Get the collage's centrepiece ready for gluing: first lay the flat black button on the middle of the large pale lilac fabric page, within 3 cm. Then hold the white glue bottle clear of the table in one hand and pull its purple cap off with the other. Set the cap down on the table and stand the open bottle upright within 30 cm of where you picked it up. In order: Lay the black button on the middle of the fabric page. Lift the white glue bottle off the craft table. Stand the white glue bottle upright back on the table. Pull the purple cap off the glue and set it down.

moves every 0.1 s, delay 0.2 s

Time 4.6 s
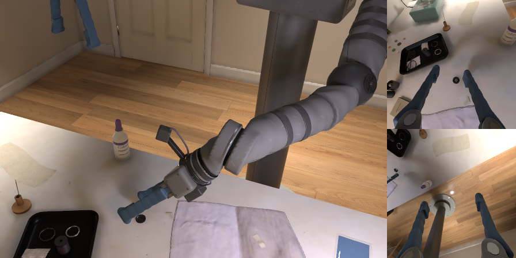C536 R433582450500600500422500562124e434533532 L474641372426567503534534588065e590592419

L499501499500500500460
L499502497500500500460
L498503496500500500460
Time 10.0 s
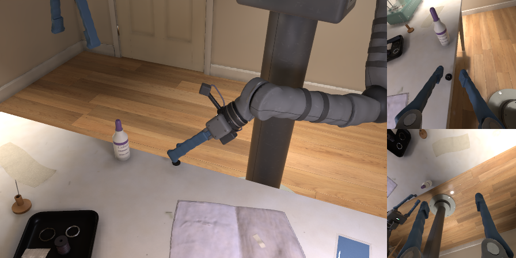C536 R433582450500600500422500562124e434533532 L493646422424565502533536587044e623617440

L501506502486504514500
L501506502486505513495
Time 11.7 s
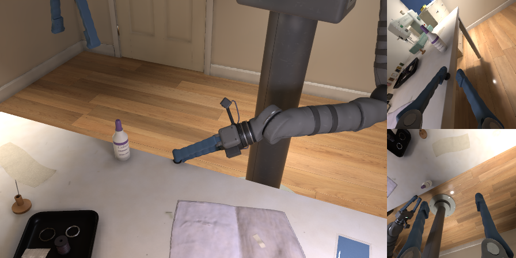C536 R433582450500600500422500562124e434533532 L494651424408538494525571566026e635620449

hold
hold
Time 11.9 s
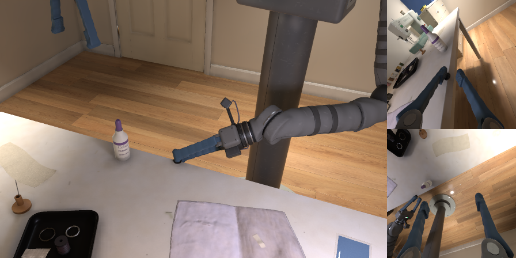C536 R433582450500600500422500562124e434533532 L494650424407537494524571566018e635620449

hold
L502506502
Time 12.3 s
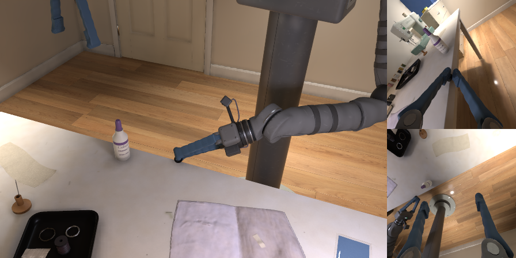C536 R433582450500600500422500562124e434533532 L493649424407536494524572565005e635620449

R501501500500500500460 L502487500
R504505499498499501460 L499485495501500498500
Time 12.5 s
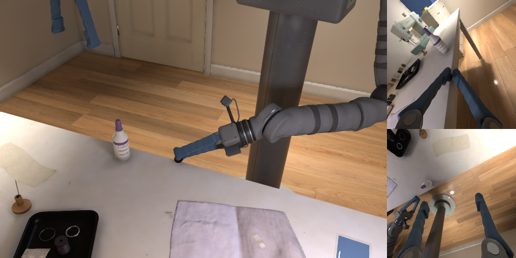C536 R433582450500600500422500562124e434533532 L494649424407537494524572565005e635620449

R509511499495498503460 L497484487500498498500
R517522498491496506500 L498483475500497495500
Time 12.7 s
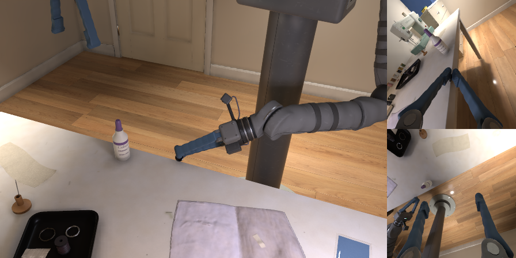C536 R433582450500600500422500562124e434533532 L494647424408538494525571566002e635620449

R525531497487494508460 L502483465501495493500
R531537496483493509466 L510484454501493491500
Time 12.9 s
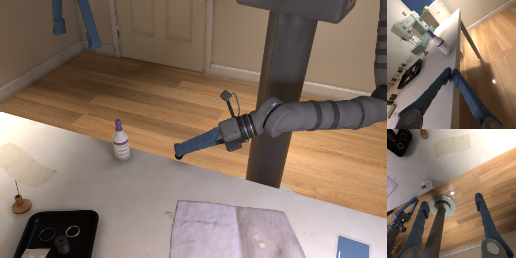C536 R435585450498600497421500561106e434536535 L493644421408540493525570567002e633620447

R534540495481492510500 L518489450501492490500
R536541495481492510500 L526493446501492490500
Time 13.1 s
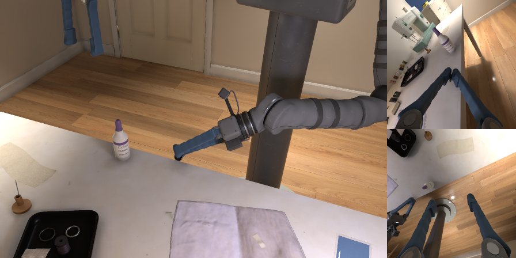C536 R438589450494599491419500559084e433539537 L494641416410543491526569567002e633619445

R536541495481492510500 L529495446501492490500
R536541495481492510500 L532496445501492490500e509484474
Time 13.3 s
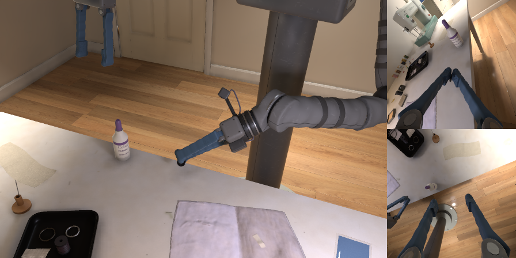C536 R446598449487596476416502554058e434547546 L498639405414549487527566570002e633616438

R535540495481492510500 L532497446501492489500e508483475
R533540494482492510500 L532497446501492490500
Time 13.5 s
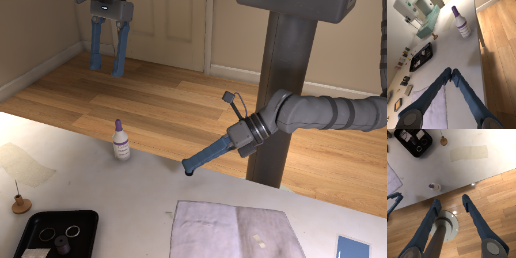C536 R451604448484593468414502550058e434549548 L502638398417553484528565571002e634614436

R530539493483492509500 L531498446501493490500
R521538488485493508500 L529500449501494491500
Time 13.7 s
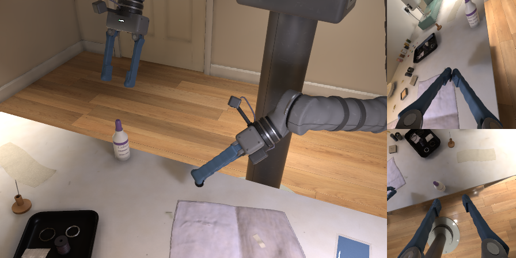C536 R457611447480588457411502546058e435555551 L507637389421559480528562573002e636612431

R511537483488495506500 L526504452500495493500
R500536479491497505500 L521508458500496495500
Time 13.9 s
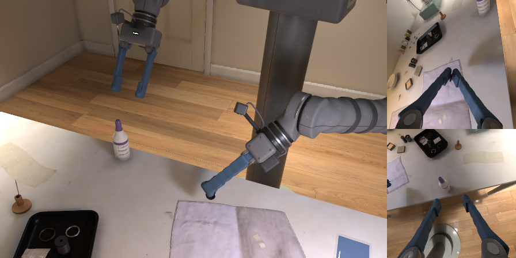C536 R464620446477580445409501540058e438563554 L514637376427564477529560575002e638606424

R494533478493497504500 L517511464500497497500
R492526481 L512510473500498498500
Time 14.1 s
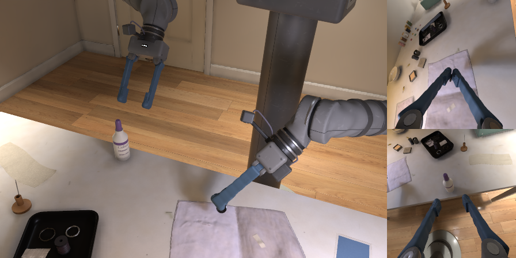C536 R465625443476576440408501538058e439566554 L518637370430567475529558576002e638605422

R493519486497499502500 L508507482e498499499
R496510493 L504504491
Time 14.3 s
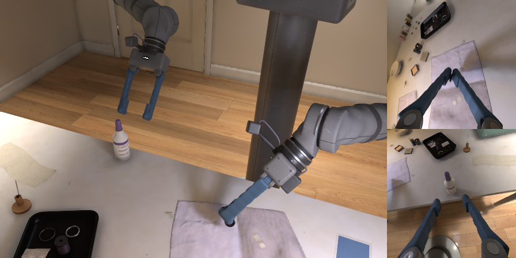C536 R465631440475573436407501537058e441570553 L521639363432569474529558576002e639603420

R498504497 L502502497
hold
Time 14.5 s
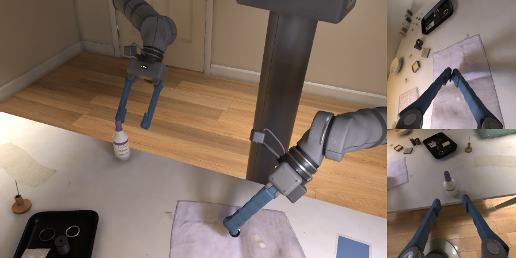C536 R464635437475571434407500536058e442573552 L523641359433569474529557577002e638602419

hold
hold
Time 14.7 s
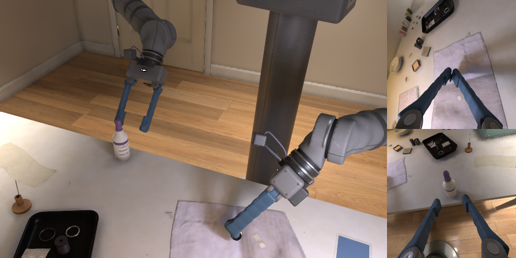C536 R463636436475571434407500536058e442573552 L523641359433569474529557577002e638602420

R497506492 L500504500
R493512484 L500508500
R490516477 L500511500
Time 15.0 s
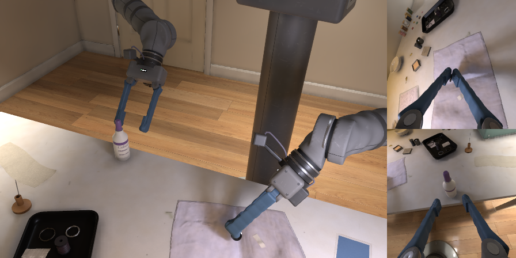C536 R463636436475571434407500536058e442574551 L524641358433569473529558577002e638603420

R489516474 L500511500
R490512474e503505478 L500509500
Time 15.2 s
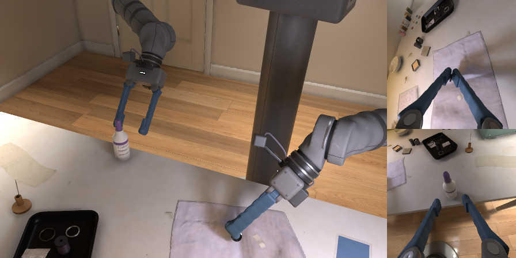C536 R462638433475571434407500536058e442575550 L524642358433569473529557577002e638603420

R491508475 L500508500
R493504482 L500506500
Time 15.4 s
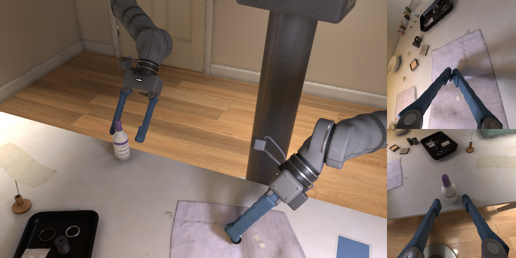C536 R460641429475571434407500536058e443576546 L524644358433569473529557577002e638603421

R496502489
hold
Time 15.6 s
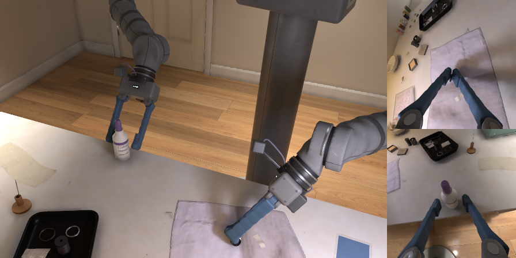C536 R459643424475571434407500536058e444577542 L523646358433569473529558577002e638604421

hold
R499500500
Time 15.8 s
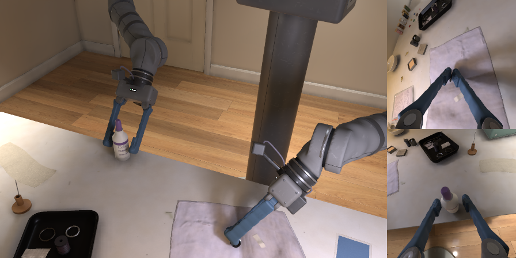C536 R458643422475571434407500536058e444577540 L523647358433569473529557577002e637604421

R499500500500500500468 L500500500500500500510
L500500500500500500503
hold
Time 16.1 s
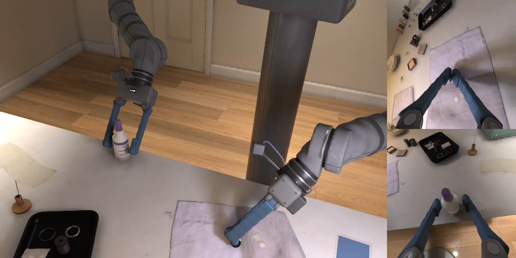C536 R458643421475571434407500536058e444578540 L523647358433569473529558577002e637604421

hold
hold
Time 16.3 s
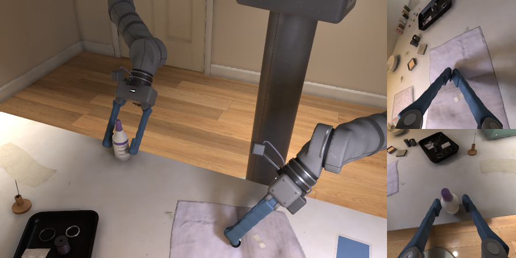C536 R458643421475571434407500536053e444577540 L523647358433569473529558577002e637604421

hold
hold
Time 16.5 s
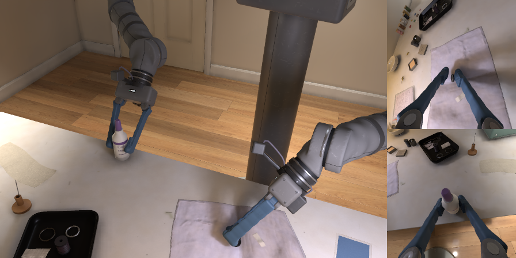C536 R457643421475571434407500536035e444577540 L523646358433569473529558576016e637604421

hold
L501500503501500499500
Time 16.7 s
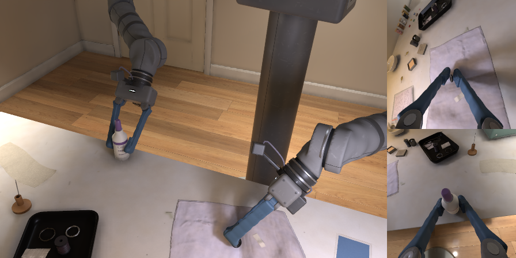C536 R457643421475571434407500536035e444577540 L523647358433569473529558577008e637604421

L503498507504500498500
R500498500 L505498511508500497500
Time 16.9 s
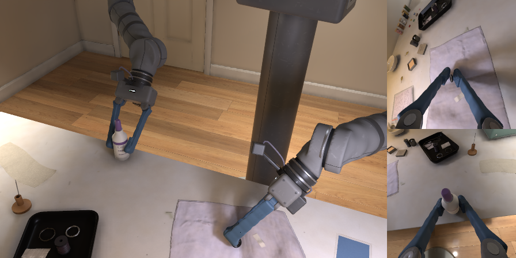C536 R457643421475571434407500536035e444577540 L523647358433569473529558577008e637604421

R500496500 L506499514512500496500
R500491500 L504497514512500495500
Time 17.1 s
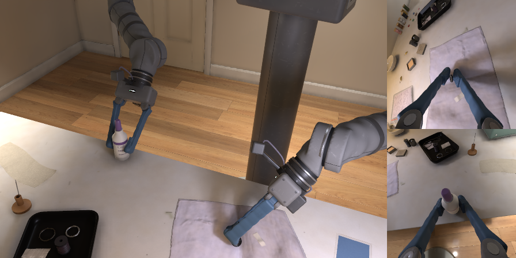C536 R457643421475571434407500536035e444577540 L524647359433570474529556577008e638604421

R500485500 L499492511509499496500
R500480500 L494482510506497496500
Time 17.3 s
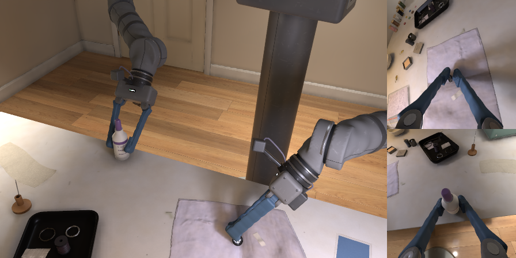C536 R458643421475571434407500536035e444577540 L525646362435573479530550581008e638602420

R501477500 L488471513505496495500
R500479500 L482463518506495494534e485478477
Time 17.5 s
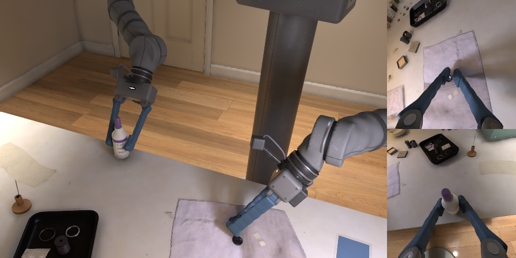C536 R457641422475571434407500536035e443576540 L525645364437576484531544584008e638601418

R500483500 L475461523507494493500e480467469
R499489500 L470464528507493493500e475460466
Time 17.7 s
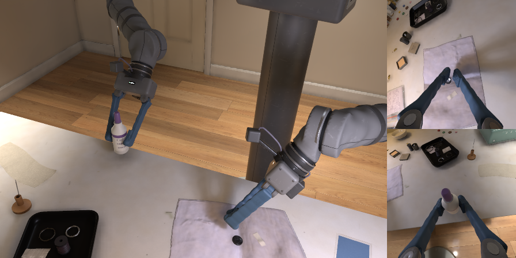C536 R458637421475571434407500536035e442575540 L523641366440578484530541586008e636599416

L465469532507493493500e466461470
L461473536507494493500e459461475
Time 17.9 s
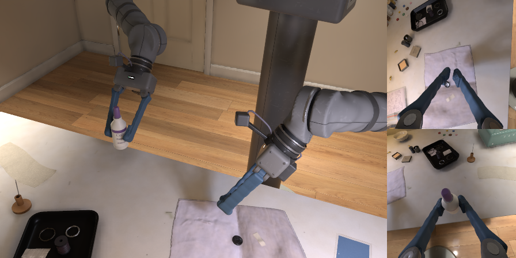C536 R457633421475571434407500536035e442573541 L518632371444582486528535589012e630590407

L459475537507494493500e453461479
L458475538507494493500e449459484
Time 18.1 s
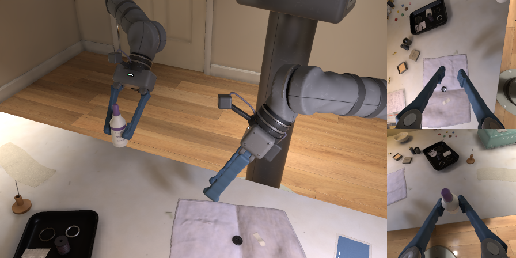C536 R457632421475571434407500536035e442573540 L511627377448585487525530592042e624583403

L458474538507494493500e446462490
L458474538507494494500e445462496
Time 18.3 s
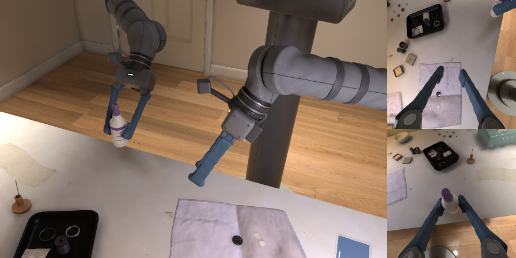C536 R457632421475571434407500536035e442573540 L506624382452587488523526594042e619580401

L458475538507494494500e444463501
L458475538507494494500e442467508
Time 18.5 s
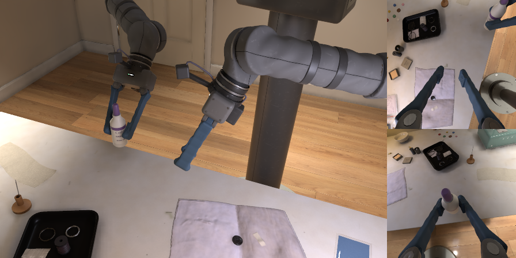C536 R457632421475571434407500536035e442573540 L498619389456589490521521595042e610573399

L457475538507493493500e441472515
L458476538507494493500
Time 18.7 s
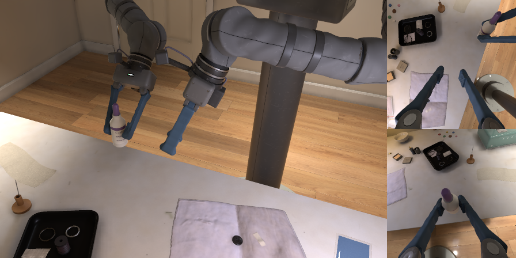C536 R457632421475571434407500536035e442573540 L491615395460591492518516597042e600566398

L459478537506494494500
L461484535505495495500
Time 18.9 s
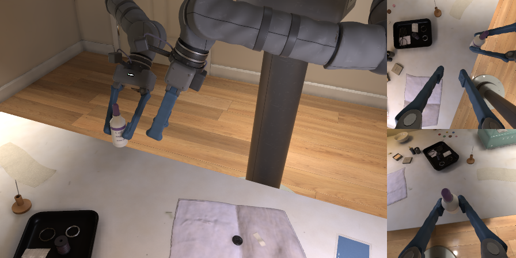C536 R457632421475571434407500536035e442573540 L483610402464593494514511598042e589561401

L463492533504495496500
L467500530503496497500
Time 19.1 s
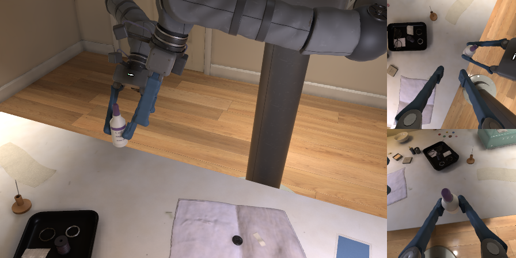C536 R457632421475571434407500536035e442573540 L474605410469595498510506599042e574554407

L470505527503497498500e467490527
L476507522502498498500
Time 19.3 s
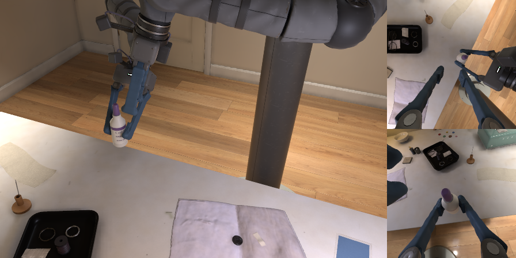C536 R457632421475571434407500536035e442573540 L467604416472596499507503600042e567552413

L482506515
L490504509
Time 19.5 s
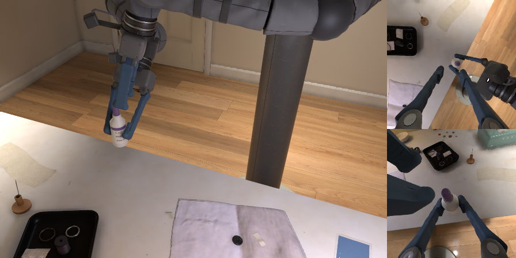C536 R457632421475571434407500536035e442573540 L463605420473596500506501600042e564551415

L495502504
hold
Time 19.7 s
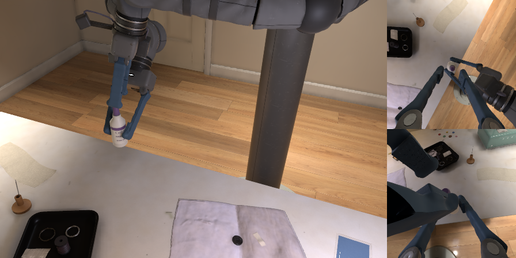C536 R457632421475571434407500536035e442573540 L460606423474597501505500600042e560550419

hold
hold
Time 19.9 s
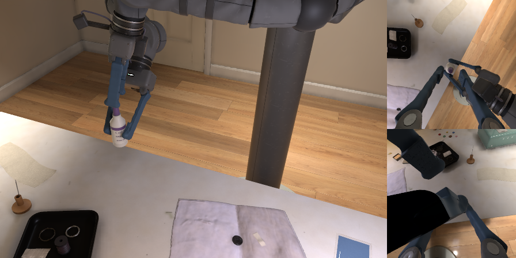C536 R457632421475571434407500536035e442573541 L458607424474597501505501600042e559550420

hold
L501505500
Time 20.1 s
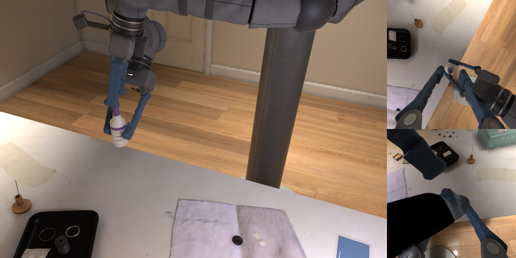C536 R457632421475571434407500536035e442573541 L458607424474597501505501600042e558550420

L501512500
L501519499
L501523499
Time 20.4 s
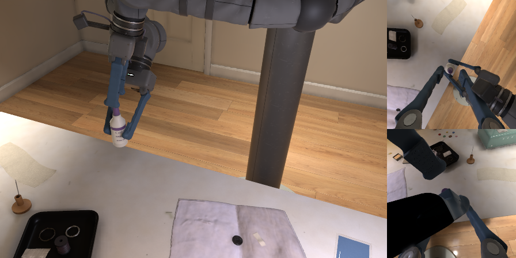C536 R457632421475571434407500536035e442573541 L458607424474597501505501600042e559550420

L500520500
L500515500
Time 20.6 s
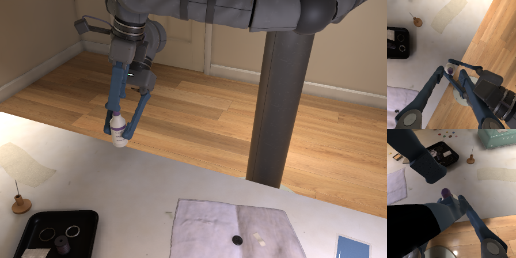C536 R457632421475571434407500536035e442573541 L459611424474597501505501600042e559553421

L500508500
hold
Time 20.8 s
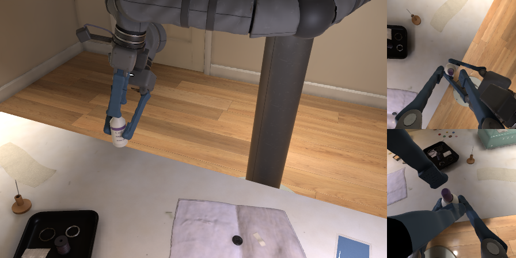C536 R457632421475571434407500536035e442573541 L459615424474597501505501600042e559555421

hold
L500500501500500500460
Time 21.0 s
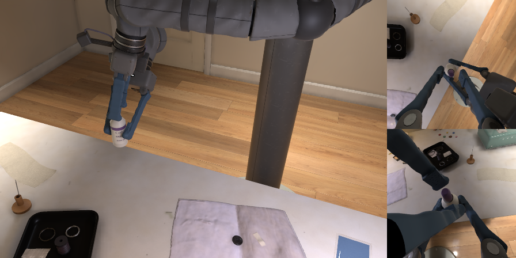C536 R457632422475570434407500536035e442573541 L459616424474597501505500600042e559555421

L500500501500500500460
L500500500500500500460
L500500500500500500460
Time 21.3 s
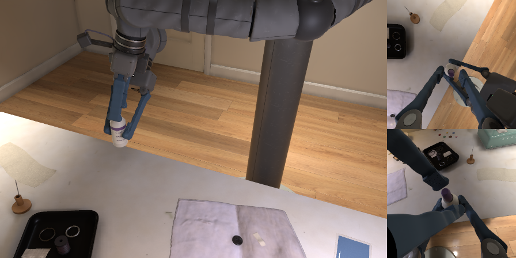C536 R457632421475570434407500536035e442573541 L459616424474597501505500600042e559555421

hold
hold
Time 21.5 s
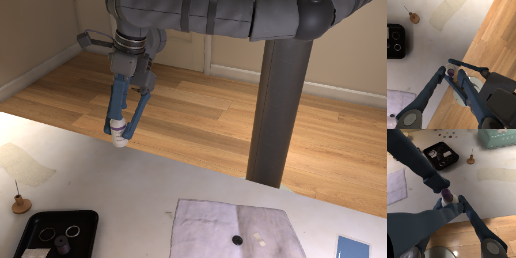C536 R457632421475571434407500536035e442573541 L459616424474597501505500600021e559555421

hold
L500497500
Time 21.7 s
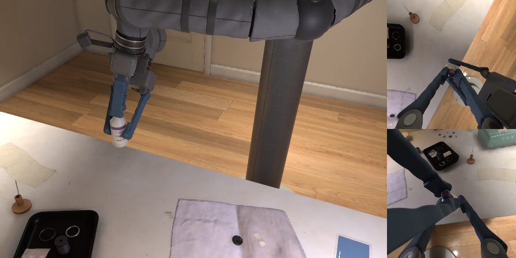C536 R457632421475571434407500536035e442573541 L459616424474597501505500600015e559555421

L500494500
L500489500
L500485500
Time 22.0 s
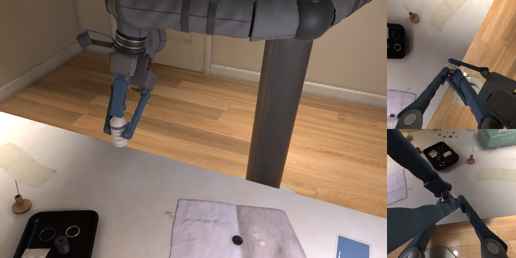C536 R457632421475571434407500536035e442573541 L459616424474597501505500600015e559555421

R500504501 L499481500
L500482500
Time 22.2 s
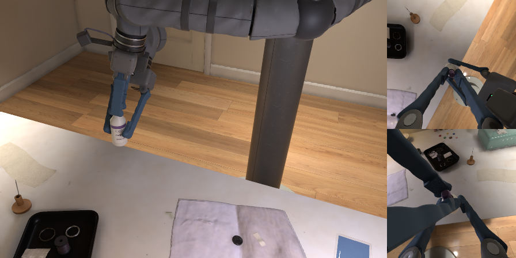C536 R458632422475571434407500536035e441573541 L459613424474597501505500600015e559554421

L500482500
L500481501
